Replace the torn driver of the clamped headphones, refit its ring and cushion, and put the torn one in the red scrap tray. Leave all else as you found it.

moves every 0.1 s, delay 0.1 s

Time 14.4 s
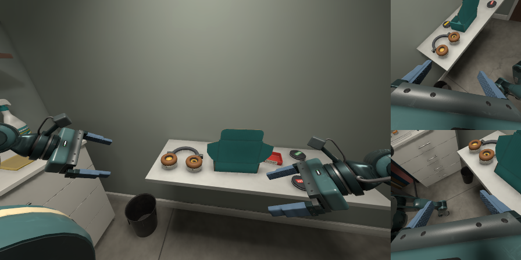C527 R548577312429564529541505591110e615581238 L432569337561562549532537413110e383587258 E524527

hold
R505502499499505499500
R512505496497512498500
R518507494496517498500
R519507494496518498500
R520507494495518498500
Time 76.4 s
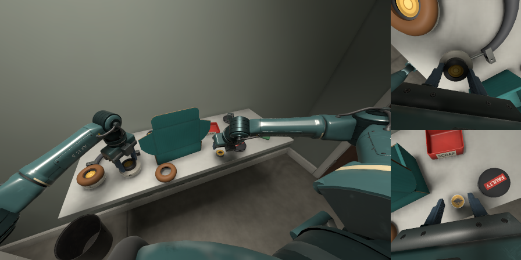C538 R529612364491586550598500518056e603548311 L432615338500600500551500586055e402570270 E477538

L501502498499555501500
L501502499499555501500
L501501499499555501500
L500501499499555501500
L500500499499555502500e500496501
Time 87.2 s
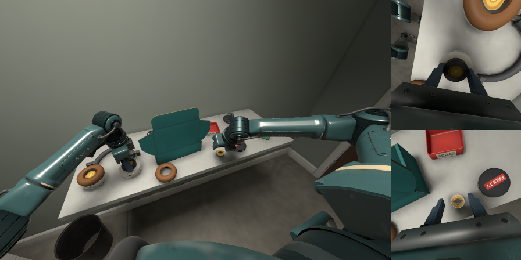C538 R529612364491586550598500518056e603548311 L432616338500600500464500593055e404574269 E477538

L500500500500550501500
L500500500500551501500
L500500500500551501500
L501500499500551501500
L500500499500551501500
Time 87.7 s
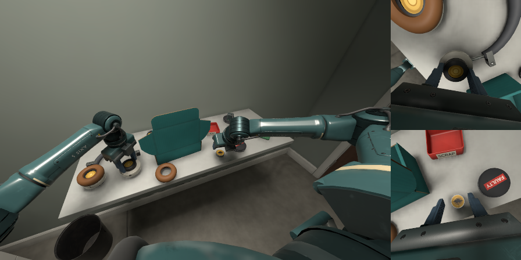C538 R529612364491586550598500518056e603548311 L432616338500600500552500585055e402569270 E477538

L500500499500550501500
L500500499499550501500
L500500499499551501500
L500500499499551501500e499495501
L500500499500551502500
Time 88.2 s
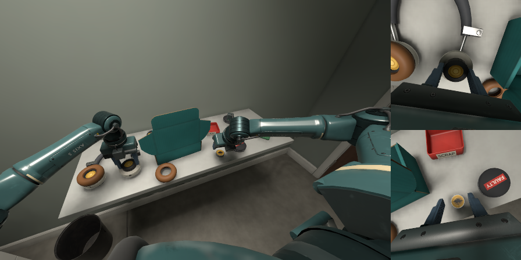C538 R529612364491586550598500518056e603548311 L432616339501600500598499519055e400566270 E477538

L500500499500551502500
L500500499500551502500
L499500499500550503500
L499500499500550503500
L499500499500549503500
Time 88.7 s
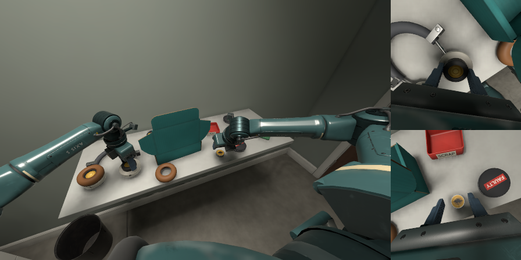C538 R529612364491586550598500518056e603548311 L432616338501600499568498426055e399562271 E477538

L499500499501534502500
L499500499501515501500
hold
hold
L500500500500500500500
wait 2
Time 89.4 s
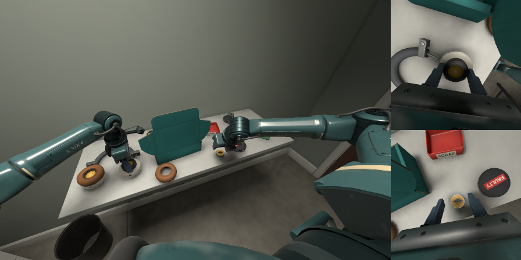C538 R529612364491586550598500518056e603548311 L432616338501600499542498409055e399561271 E477538

hold
L500500500500500500510
L500500500500500500509
hold
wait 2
L499500500501486501500
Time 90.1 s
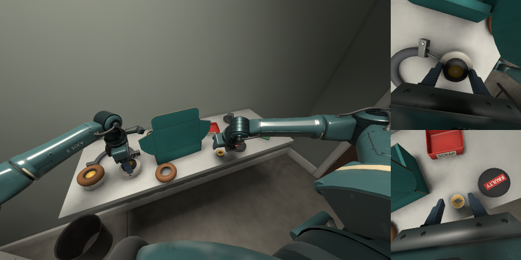C538 R529612364491586550598500518056e603548311 L432616338501600499542498409064e399561271 E477538

L499500500501466501500
L499500499500454500500
L500499499500451500500
L500499500500450500500
L501500500500449499500
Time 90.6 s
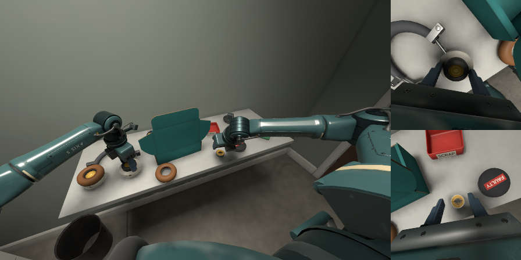C538 R529612364491586550598500518056e603548311 L432616338500600500589500455064e399563271 E477538

L500501500500449499500
L500500500500450500500
L500500500500449500500
L500500500501449499500
L500501500501449500500
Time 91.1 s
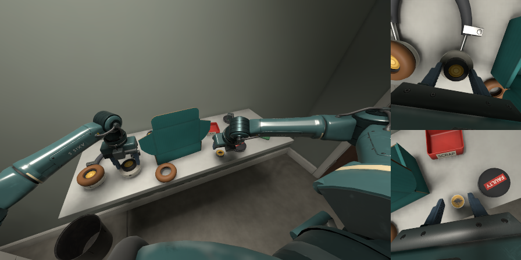C538 R529612364491586550598500518056e603548311 L432616338500600500593500536064e400565270 E477538

L500500500500450500500
L501500500500450499500e506510500
L500500500500450499500
L500500500500450499500
L499500500500449500500
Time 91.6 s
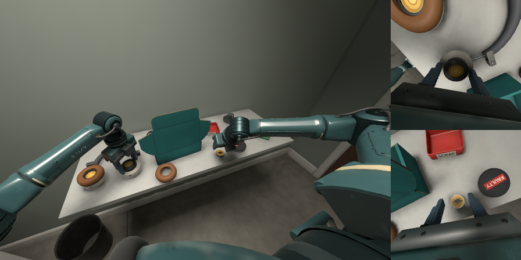C538 R529612364491586550598500518056e603548311 L432616338500600500518500598064e402571270 E477538

L500500500500449500500
L500501500500450499500
L500500500500463499500
L500500500500482500500
L500500500
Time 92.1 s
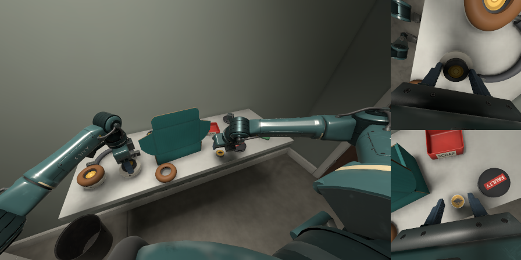C538 R529612364491586550598500518056e603548311 L432616338501600500445500583064e404573269 E477538

hold
L500500500500501500480
hold
L500500500500500500500
hold
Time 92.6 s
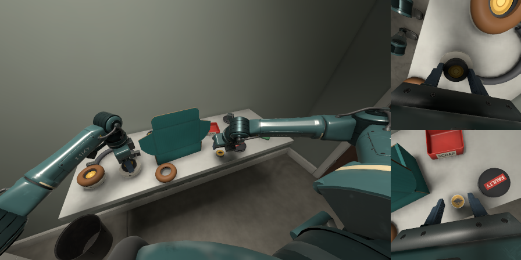C538 R529612364491586550598500518056e603548311 L432616338500600500442500581055e404573269 E477538

hold
L500500500500512500500
L500500500500531500500
L500500500500545501500
L500500500500549501500
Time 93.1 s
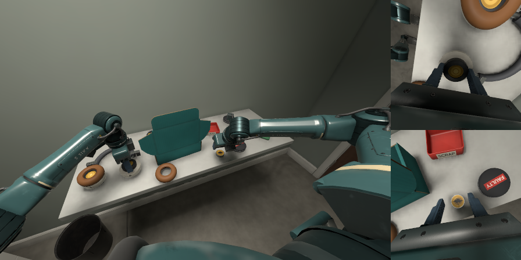C538 R529612364491586550598500518056e603548311 L432616338500600500459500591054e403572269 E477538

L500500500500549501500
L500500500500548501500
L500500499500548501500
L500500499500549501500
L500500499500549502500
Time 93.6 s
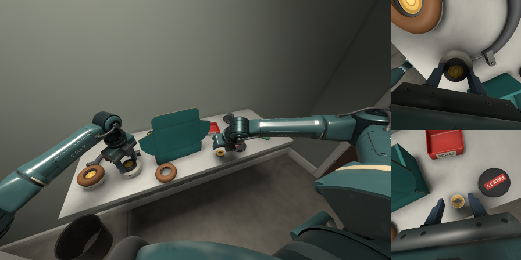C538 R529613364491586550598500518056e603548311 L432617338501600500553499585054e401567270 E477538

L500500499500549502500
L500500499500549502500
L500500499500548502500e499497501
L500500499500549502500
L500500499500549502500
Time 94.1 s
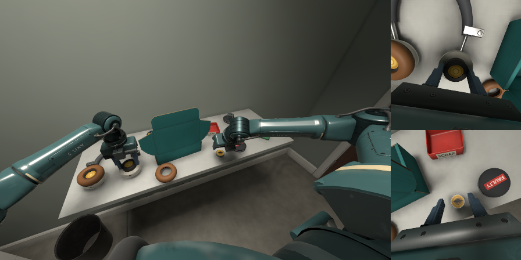C538 R529612364491586550598500518056e603548311 L432616338501600500598499521054e400565270 E477538

L500500499500544502500
L500500499501536502500
L500500499501527502500
L499500499501520502500
L499500499501513502500
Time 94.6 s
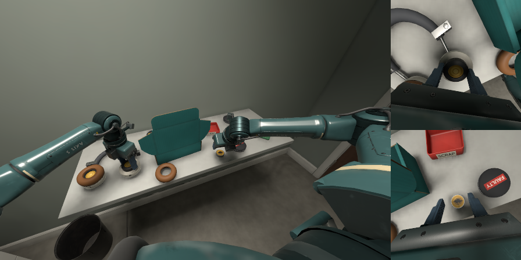C538 R529612364491586550598500518056e603548311 L432616338502600499587498450054e399562271 E477538

hold
L500500500501505502500
hold
L500500500501505502540
L499500499501505502540
L499499500501504501540
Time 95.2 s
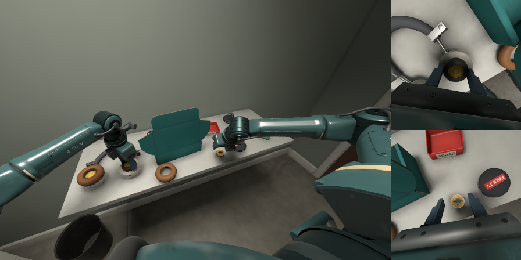C538 R529612364491586550598500518056e603548311 L432617338501600499583499445062e399562271 E477538

L499499500501502501537
hold
hold
hold
hold
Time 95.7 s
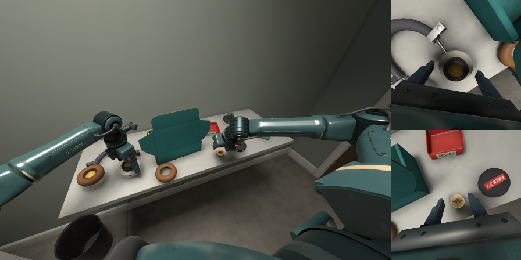C538 R529612364491586550598500518056e603548311 L432616338500600500582500443104e399562270 E477538

hold
L500493500500499499500
L501483500501497499500
L503477491505494499500
L505479476508490498500
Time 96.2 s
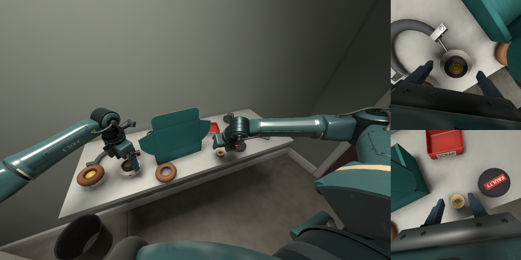C538 R529612364491586550598500518056e603548311 L432610337501600503584501446104e396560269 E477538

L510487465510487497500
L518495464510486497500
L529499471510486496500
L538500482510486496500
L544500491510487497500
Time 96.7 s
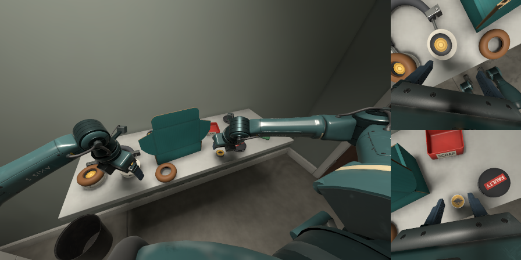C538 R529612364491586550598500518056e603548311 L442607322503598521594504467104e387564259 E477538

L546500498510487497500
L545500507510486497500
L543500515510486497500
L535502524510486497500
L524507532510487497500
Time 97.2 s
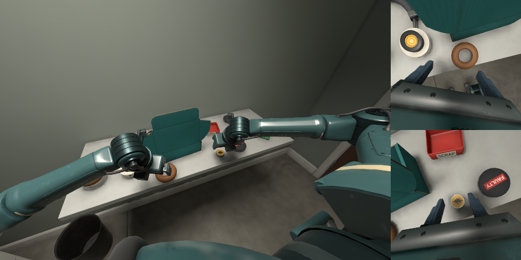C538 R529612364491586550598500518056e603548311 L466607326499591541600503495104e401571269 E477538

L513514529509489497500
L506520516506493498500
L501517505503497499500
L499508501
hold
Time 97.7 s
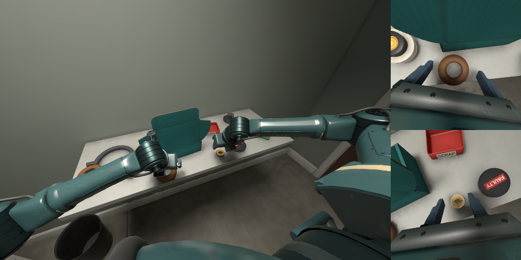C538 R529612364491586550598500518056e603548311 L470614334497587549600500507104e407575270 E477538

hold
L500502500
L499510500
L499519500
L499522500
L500519500
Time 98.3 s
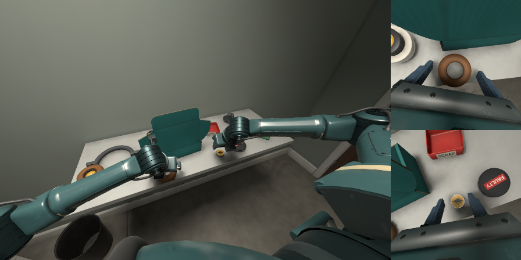C538 R529612364491586550598500518056e603548311 L470618334497587549600500507104e407577269 E477538

L500511500
L500504500
hold
hold
L500500500500500500460
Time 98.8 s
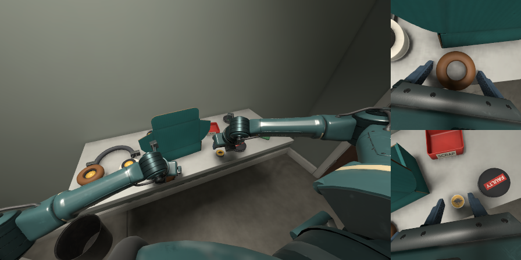C538 R529612364491586550598500518056e603548311 L470623334497587549600500507104e407579268 E477538

L500500500500500500460
L500500500500500500462
hold
hold
hold
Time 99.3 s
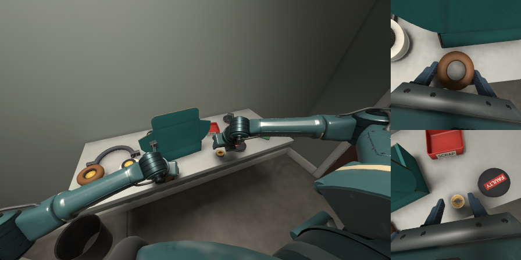C538 R529612364491586550598500518056e603548311 L470623334497587549600500507079e407579268 E477538

L500498500
L500487500500501500500
L501474499500503500500
L500462496500507500500
L497457492500511500500
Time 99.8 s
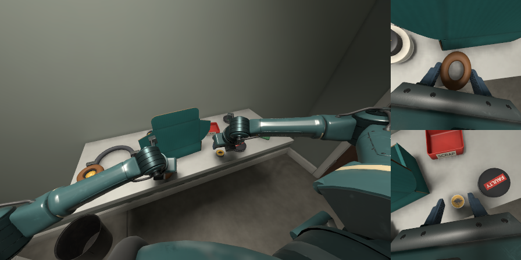C538 R529612364491586550598500518056e603548311 L470614334499587549600500502067e405575269 E477538

L482470483500512500500
L466489476500512500500
L455499479500512500500
L451500489500513501500
L451500505500513501500
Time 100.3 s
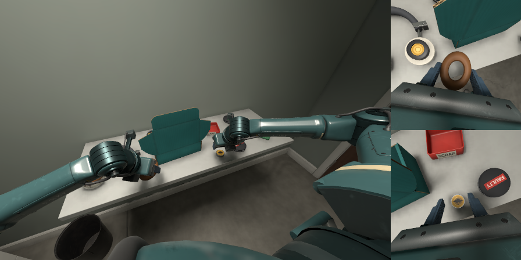C538 R529612364491586550598500518056e603548311 L452606325510587548598500479067e386569255 E477538

L454501519500512500500
L460502529500511500500
L468505531500510500500
L478510523500507501500
L488513513500504501500
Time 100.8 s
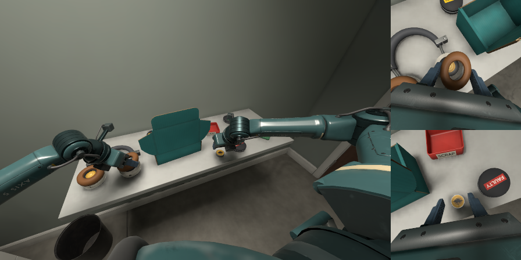C538 R529612364491586550598500518056e603548311 L434608338520587545592499461067e382566250 E477538

L495510505
hold
hold
hold
L501508500
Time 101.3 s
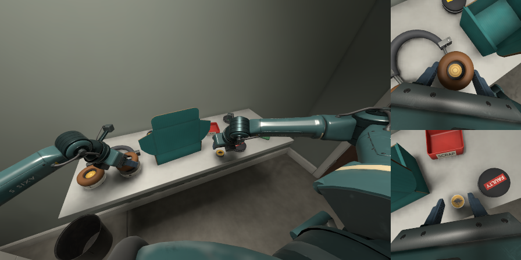C538 R529612364491586550598500518056e603548311 L432611339520587545591500459079e382567250 E477538

L501515500
L500517500
L500513500
L500512500
L500517499
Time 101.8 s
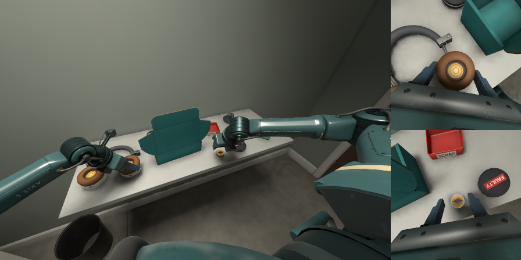C538 R529612364491586550598500518056e603548312 L432616339520587546591500460086e383569250 E477538

L500522499
L500526499
L500526499
hold
L500525499
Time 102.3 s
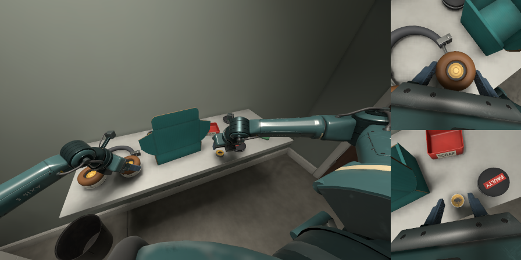C538 R529612364491586550598500518056e603548312 L432617340521585548592500460087e382570249 E477538

hold
L500524499
L500518499
L500511499
L500505499
L500499499
L500498500
